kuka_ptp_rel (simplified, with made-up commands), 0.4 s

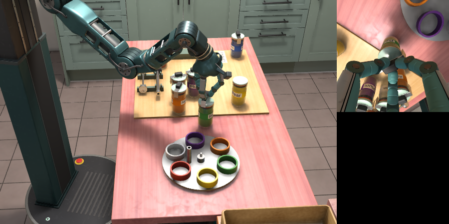R joints 15 49 85 23 -100 154, 619 -103 139, 0 0 -100, -93 -37 0, 13, tips 0 -15 151, 11 7 150, -14 8 151. Torso joints 635. Base. Camera 757 -1255 962, -18 77 -61, 98 22 -2

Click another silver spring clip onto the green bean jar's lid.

PTP_REL {A1 -0.05, A2 -1.56, A3 -0.54, A4 -0.16, A5 1.95, A6 -0.80}
GRIP(0.0)
SET_index({index_x 1.0, index_y 0.0, index_z 1.0})
